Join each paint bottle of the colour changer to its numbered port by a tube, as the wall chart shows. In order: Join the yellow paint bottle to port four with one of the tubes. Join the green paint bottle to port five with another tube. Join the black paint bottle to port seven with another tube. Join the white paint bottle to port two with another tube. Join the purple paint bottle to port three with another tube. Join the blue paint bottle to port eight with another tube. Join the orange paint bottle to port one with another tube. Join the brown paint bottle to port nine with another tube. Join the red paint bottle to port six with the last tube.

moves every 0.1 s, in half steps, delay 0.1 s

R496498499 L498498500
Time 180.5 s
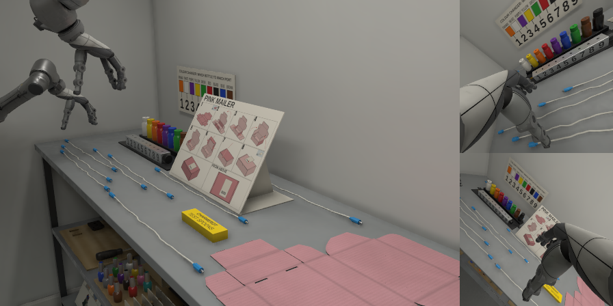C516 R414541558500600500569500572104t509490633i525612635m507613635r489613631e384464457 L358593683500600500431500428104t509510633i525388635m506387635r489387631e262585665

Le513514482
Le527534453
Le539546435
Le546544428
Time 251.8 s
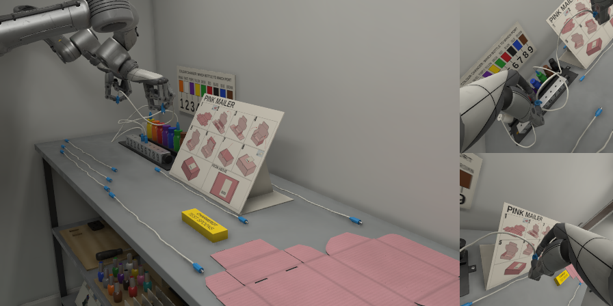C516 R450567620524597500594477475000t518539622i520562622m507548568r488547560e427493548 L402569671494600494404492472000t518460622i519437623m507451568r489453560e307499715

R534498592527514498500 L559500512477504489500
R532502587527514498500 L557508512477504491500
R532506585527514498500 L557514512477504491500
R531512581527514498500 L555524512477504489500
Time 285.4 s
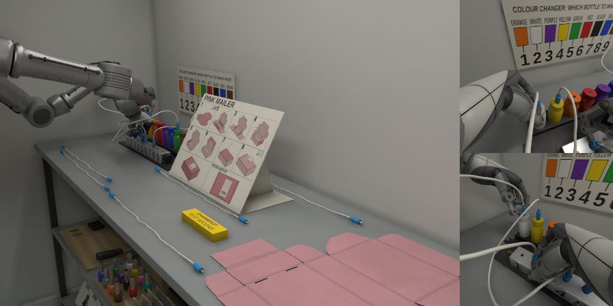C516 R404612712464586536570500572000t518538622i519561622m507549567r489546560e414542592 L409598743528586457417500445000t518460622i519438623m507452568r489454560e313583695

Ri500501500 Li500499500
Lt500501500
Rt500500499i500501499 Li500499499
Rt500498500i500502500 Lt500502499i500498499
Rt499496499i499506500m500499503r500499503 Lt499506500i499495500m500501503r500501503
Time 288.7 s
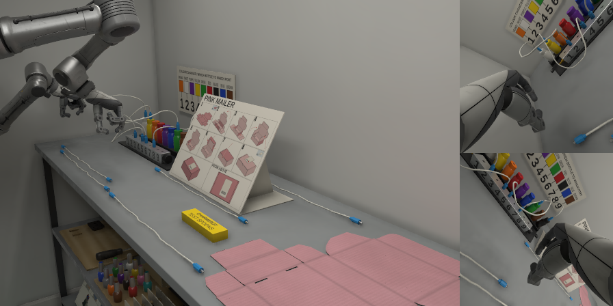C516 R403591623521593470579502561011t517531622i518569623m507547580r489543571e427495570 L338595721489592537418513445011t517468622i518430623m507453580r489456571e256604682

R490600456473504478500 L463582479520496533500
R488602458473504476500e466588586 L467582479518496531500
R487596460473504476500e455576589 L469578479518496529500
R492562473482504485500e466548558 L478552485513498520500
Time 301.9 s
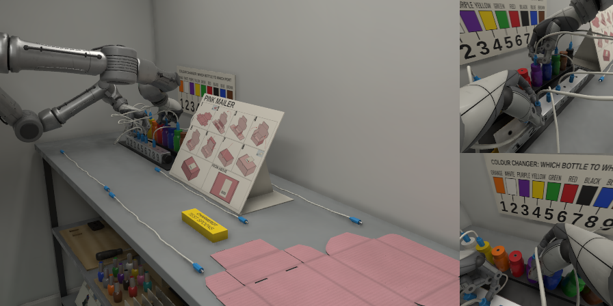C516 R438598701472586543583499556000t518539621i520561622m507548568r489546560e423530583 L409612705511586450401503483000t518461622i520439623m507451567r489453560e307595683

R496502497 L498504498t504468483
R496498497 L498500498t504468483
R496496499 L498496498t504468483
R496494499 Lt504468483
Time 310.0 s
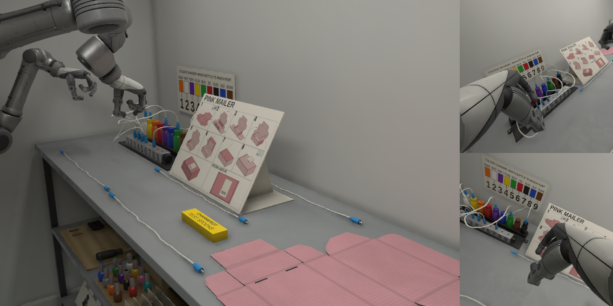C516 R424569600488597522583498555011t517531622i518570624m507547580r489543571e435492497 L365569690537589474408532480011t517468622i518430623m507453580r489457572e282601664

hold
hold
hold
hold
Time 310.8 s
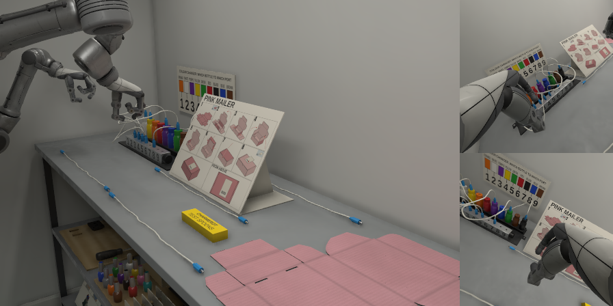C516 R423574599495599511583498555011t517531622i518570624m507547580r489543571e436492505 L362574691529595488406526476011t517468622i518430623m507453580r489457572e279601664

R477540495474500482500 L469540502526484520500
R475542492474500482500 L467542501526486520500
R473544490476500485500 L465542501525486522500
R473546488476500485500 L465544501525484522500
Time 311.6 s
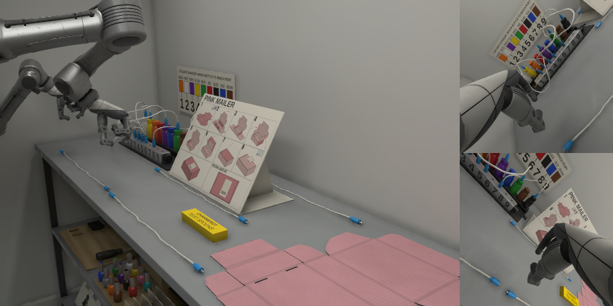C516 R413593594518595476583499556011t517531622i518570624m507547580r489543571e437502540 L346593694498596527408509462011t517468622i518430623m507453580r489457572e263605656

R473550488476500485500 L465550501526484520500
R473552488476500485500 L465552501525486522500
R473556490476500485500e467546590 L467556503525486522500
R475558490476500485500e456530599 L467558503525484522500
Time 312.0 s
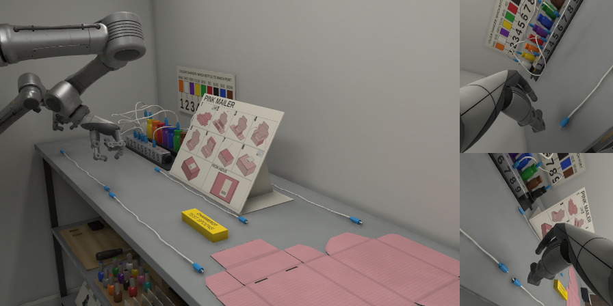C516 R408605591528587459583500556011t517531622i518570624m507547580r489543571e432512557 L339604696480588543412503452011t517468622i518430623m507453580r489457572e255606650

R477562491476500485500e445524605 L471564502525484522500e490504488
R481564493476500485500e440528597 L476566501524486519500e481506475
R488540496485500490500e459520561 L486542500516492512500e487502476
Re485506520
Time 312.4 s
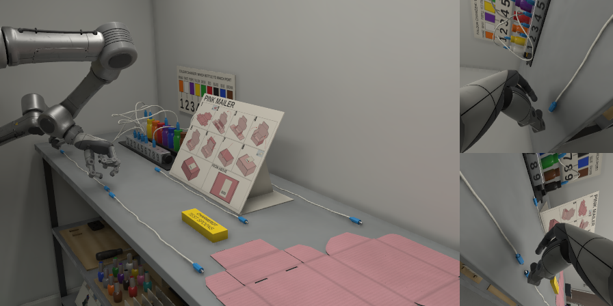C516 R405616590536576447583500556011t517531622i518570624m507547580r489543571e421517576 L333616697464577553417500444011t517468622i518430623m507453580r489457572e250607645

R499500494
hold
L498498498
hold
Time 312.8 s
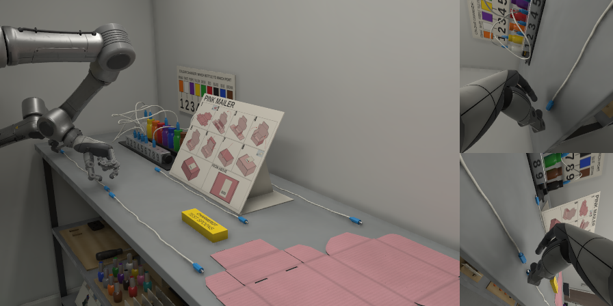C516 R405616590536577447583500556011t517531622i518570624m507547580r489543571e421517576 L333616697464576554417500444011t517468622i518430623m507453580r489457572e250607644

R500500500 L500500500
R502500498
R502500498
L500498498
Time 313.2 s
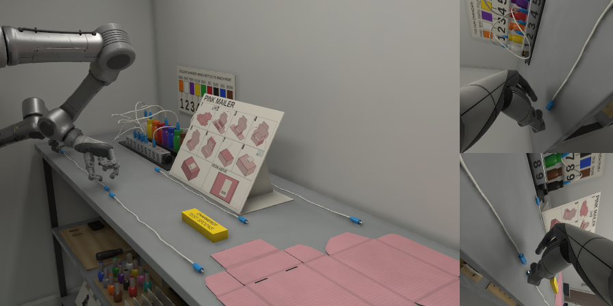C516 R405617590536577447583500556011t517531622i518570624m507547580r489543571e421517576 L333617697464576553417500444011t517468622i518430623m507453580r489457572e250607645

hold
hold
R498508498489500494500 L498506498511500506500
R496516497478500487500e461518547 L499516496520502513500
R496522499474502482500e445520563 L501522496526502518500
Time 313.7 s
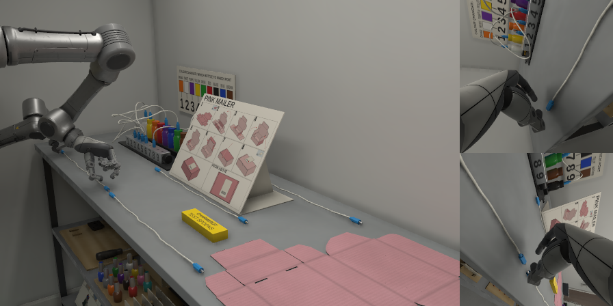C516 R405618590538573443583500556011t517531622i518570624m507547580r489543571e418519581 L333617697462573557417500444011t517468622i518430623m507453580r489457572e250607644

R496520501474502482500e448526553 L500522498526502518500
R496524499476502483500 L498524498526502516500
R496528497478500485500 L498526498524502514500
R499528496485500490500 L498526498515502510500
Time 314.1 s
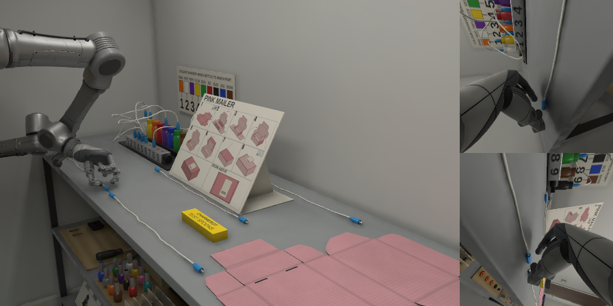C516 R405621590545558431584500554011t517531622i518570624m507547580r489543571e410524589 L333622698455558568416500445011t517468622i518430623m507453580r489457572e250607645

R500522498 L500522498505500505500
R500512498 L498512498
hold
Ri500499500 L500508498
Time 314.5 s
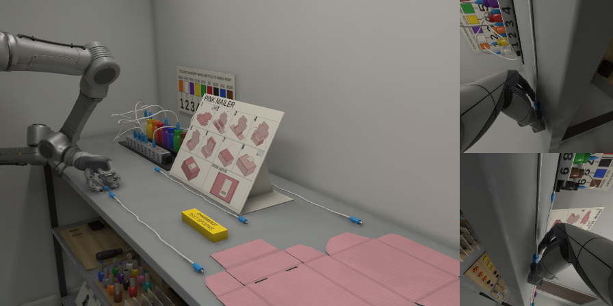C516 R405625589547550428584499554011t517532622i518570624m507547580r489543571e406530591 L332625698453550573416501445011t517468622i518430623m507453580r489457572e250607644

Lt500498500i500503499r500500499
Rt500501500i500498500 Lt500493498i501508497m500500498r500499497
Rt501504500i501495500 Lt501483495i503517493m500500496r500500497
Lt503473489i506526485r500500497
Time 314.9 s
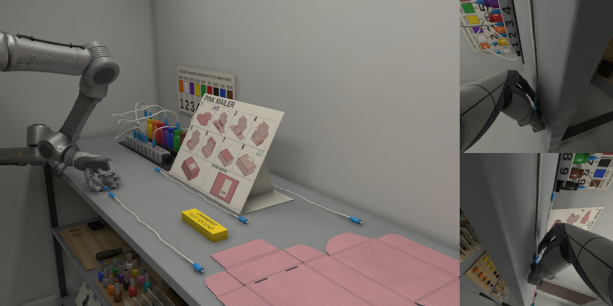C516 R405625589547550428584499554011t517532622i518570624m507547580r489543571e406529591 L333625698453550573416501445003t518463620i519436621m507453578r489456569e250607644

Rt501505500 Lt503472488i505525485m500500497r500500497
Rt501505500i501494500 Lt503473488i505522487m500500497r500500497
Lt503473488m500500497r500499497
Rt501505500i501493499 Lt503472487i505523486m500500497r500499497
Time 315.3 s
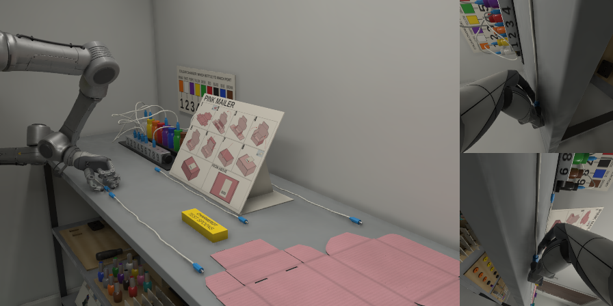C516 R405625590547550428584499554007t517535623i518569625m507547580r489543571e406529591 L333625698453551573416501446000t518462620i519438621m507453574r489456565e250607644

Rt500501500i500497499 Lt503472487i505524486m500500497r500499497
Rt501513495i503485493m500500499r500500498 Lt503472487m500500497r500499497
Rt503524489i506474485m500500496r500500497 Lt503472487i505524485m500500497
R499506496t504532484i507469479r500500497 L498506500t503471486m500499497r500499498
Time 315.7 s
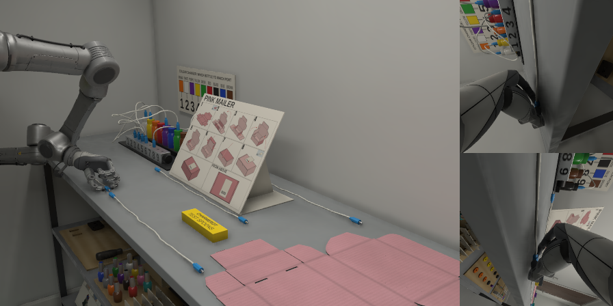C516 R405625589547550428584499554000t518539621i519562622m507547578r489543570e406529591 L333625697453551573416501446000t518462621i519439621m507453570r489455562e250607644

R498494498t503528487i505476485m500500497r500500497 L498494500t503472486i505523485
R498480498t503527487m500500497r500500497 L498480500t503473487m500499499r500499499
R498460498t503525488i505477486m500500497r500500497 L498460500t503474487i505522486
R499452496500500500500t501519492i503481490m500500497r500501497 L499450496t502479490i504518489m500499499r500499499
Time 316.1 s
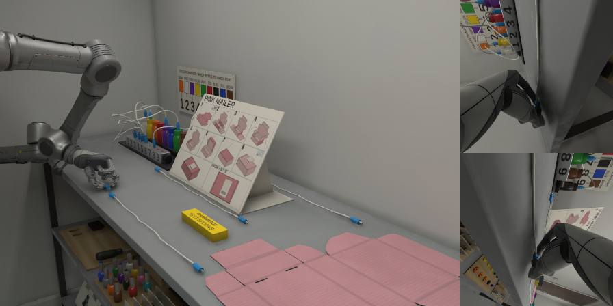C516 R405621590547551428584500555000t518540621i519563622m507547574r489543566e407526591 L333621698453551572416500446000t518461621i519438622m507452568r489454560e250607645

R499468496t501514495i502486494m500500497r500501497 L499466496t501484493i502513493m500499498r500499498
R500488498t500509497i501492497m500500497r500501497 L499486496t501489496i502508496
R500498498t501508497m500500497r500501497 L500498498t500490497i501507497
Rt500507497i501493497m500500497 Lt500490497m500500501r500500501
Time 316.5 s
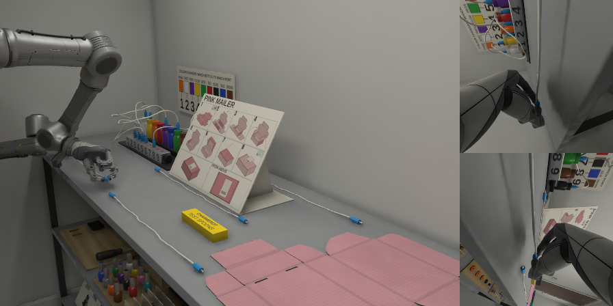C516 R405617589547551428584500555000t518539622i519563623m507547570r489545562e408522591 L332617698453551572416500446001t518461621i519438622m507451566r489453559e251607645

Rt500507497i501494497m500501498r500501498 Lt500491497
Rt500506497r500502499 Lt500491496
R499500496t500506498m500501499 L499498496t500491496
R499502494t500507498 L501498496t500491497
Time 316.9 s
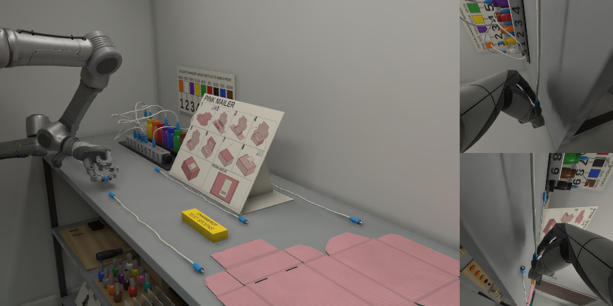C516 R405617589547551428584500555000t518539621i519563623m507548568r489547560e408522591 L333617698453551572416500445001t518461621i519438622m507451567r489453560e251607645

Rt500509497i501492496 Lt500491497
Rt501509497 Lt501489496i502509496
R500498498t501509497 Lt501489496
Rt501509497 Lt501489496
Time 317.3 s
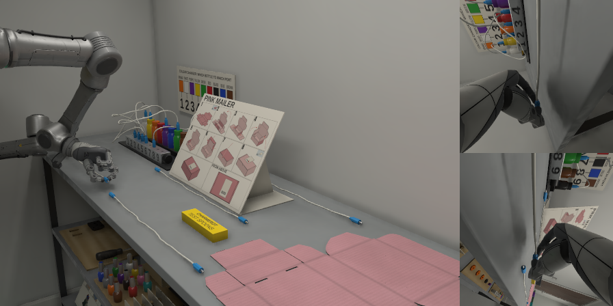C516 R405617589547551428584500555000t518539622i519563623m507548567r489547560e408522591 L333617698453551572416500445001t518461621i520438622m507451567r489453560e252607645

R502476500507500505500 L503476496493502495500t501490496e506498513
R505434507520500513500 L513434496479506489500t501490496e523498523
R508406513530500518500t501510496i502491496e542386457 L523404495472510482500t501488496i501510496
R512404518531500521500t501512495i502489495e530370456 L529400494475512476500t501486495i502513494
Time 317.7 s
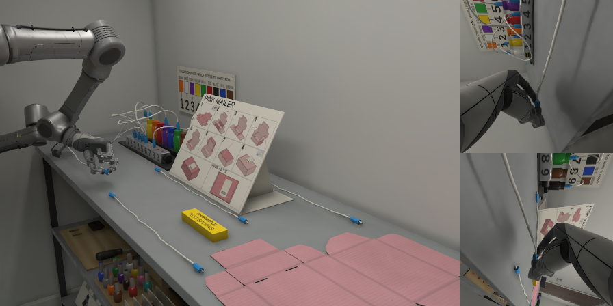C516 R406606591543563435584500555000t518539621i519563623m507548567r489547560e413508586 L336606697460563567414500449001t518461621i519438622m507451567r489453560e256607649

R513412522529500520500t501514495i502487494e528382447 L533406493478512471500t502483493i503515492
R514416528529500520500t502517494i503485493 L535412493480512469500t502482492i503517491
R516422531529502520500t502519492i503483491 L539418493480514469500t502481492i501518490
R518426533531502521500t502520491i503482490 L546422492480514469500t502479491i499520489
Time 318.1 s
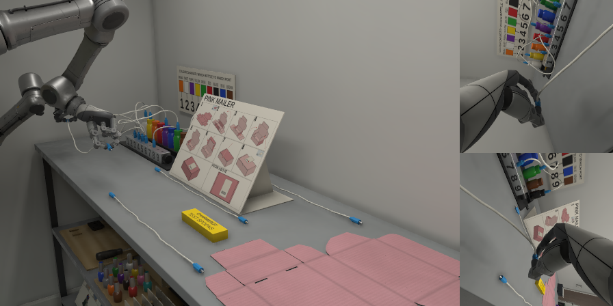C516 R408589598532581451583500555000t518541622i523563623m507548567r489547560e419486572 L344589696482579558411511457000t518461621i521438623m507451567r489453560e266606653

R521432539531500521500t502517493i499483491e539460409 L558426492480514471500t502480491i502519489
R525438550531500523500t502515494i496485492 L574434492477514475500t503481491i503518490
R528448558531500523500t502514494i498485492 L590442494475514478500t502486494i501513493
R530458563529500520500t502513495i498486493 L598452496472514482500t501491497i500508497m500500499r500500499
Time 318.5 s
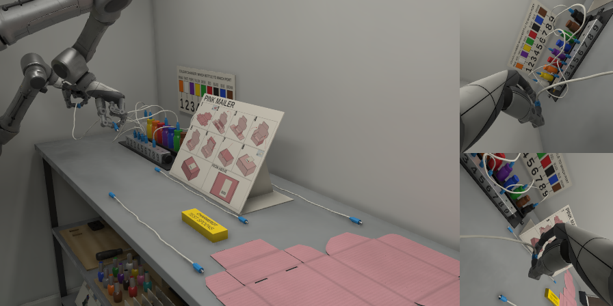C516 R413577610518594471583501555000t518541622i522563623m507548567r489547560e426478555 L360575694503590544409521463000t518461622i519438623m507451567r489453560e286604658

R529466565530500518500t502512495i499487493 L599462498474514486500i501507497
R529472567528500516500i500488494 L601470498473512488500t501490496i501509496m500501500r500501500
R529478569526500516500i502489495 L605476497473512490500t502489496i502510495m500500501
R529486569524500515500t502512495 L607480499475512492500t502487495i502512494r500500501
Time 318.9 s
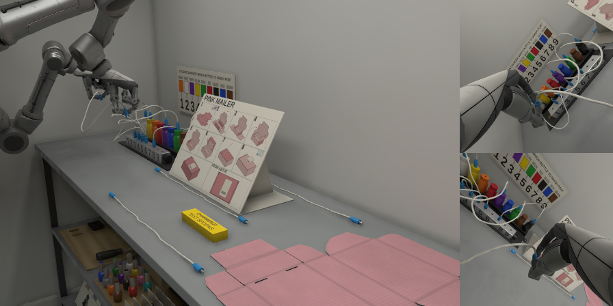C516 R419571625506599489583501555000t518540622i519563623m507548567r489547560e429480547 L383569693514596524408521467000t518461622i519438623m507451567r489454559e307597661

R529490569524500515500 L607484499475512492500t502486495i503513494
R529492569524500514500t502511496 L607488499477512495500t502486495
R529496567524500514500i502490495 L607492499477512495500t502486495e561456515
R527500566522500513500 L605496499477510495500t502487495i501512494e547452525
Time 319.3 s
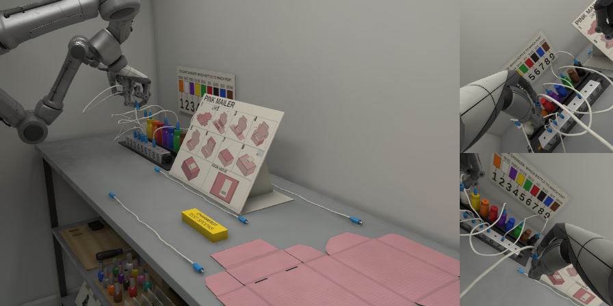C516 R425569641495600506583501555000t518540622i519563623m507548567r489547560e432485547 L406566692518598505406518472000t518461622i521438623m507451567r489453560e323588663

R527506566522500513500 L603500500474510496500t502489495i500511494
R525512564522500513500 L599504502474510496500t502490496i500510495
R524522560524500515500 L597512501474510496500
R524532558524502515500t502510496 L595520501474510496500t502489496i501511495e545450512
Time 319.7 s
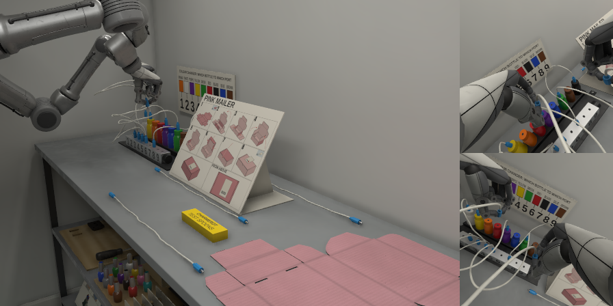C516 R430571655485597521583501556000t518540622i519563623m507548567r489547560e433494549 L428567691518597484404514477000t518461622i520438623m507451567r489453560e334577665

R521548551522502513500 L585530502474508498500t502488496e533450521
R516566543521500511500 L566542505474506500500e530456514
R508578529519500511500 L544552504477506503500
R502582512515500508500 L522556503481504503500
